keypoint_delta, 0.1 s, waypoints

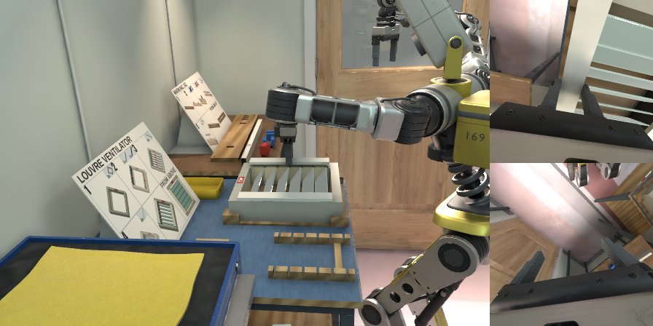R 485 263 1627, 0 100 0, -71 0 -71, 110. L 114 518 1364, 0 100 0, -15 0 -99, 38. Base. Camera 609, -2 36 93, 100 6 0

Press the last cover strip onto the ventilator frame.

R499500502501501499501501499 L500514500506500538494500462 B500500500
